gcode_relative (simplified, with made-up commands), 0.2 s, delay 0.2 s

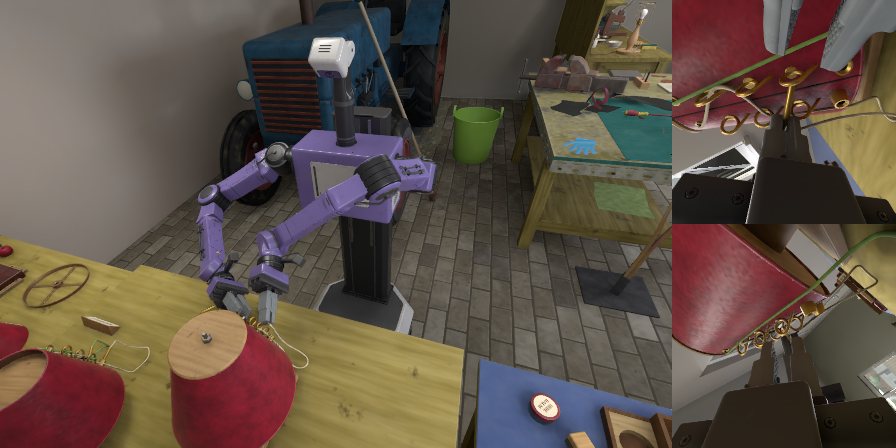R 605 -90 118, 51 85 10, -54 41 -74, 17. L 622 3 150, 88 38 -29, -44 38 -81, 5. Base. Camera 990 383 787, -72 -34 -61, -37 92 -8

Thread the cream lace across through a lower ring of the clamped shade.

T1 G91 G1 X4.1 Y3.4 Z-0.9
T2 G91 G1 X3.2 Y-2.9 Z-3.2 A-0.5 B0.3 C-1.6 S0.0
